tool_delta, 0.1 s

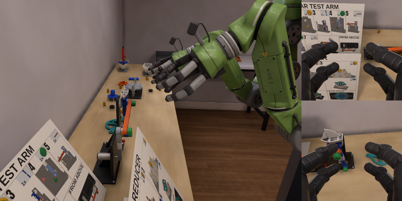R 17 242 822, -85 51 9, 10 -2 100, 39, tips 18 -27 146, 18 28 146, -18 28 147, -18 -28 146. L 42 179 508, -79 61 2, 2 0 100, 40, tips 18 28 146, 18 -28 147, -18 -28 146, -18 27 146. Base. Camera 1375, 1 39 92, 100 -3 0

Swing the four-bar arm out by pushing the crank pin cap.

R483454519499507502501t500500500i500500500m500500500r500500500 L500500500500500500501t500500500i500500500m500500500r500500500 B500500500
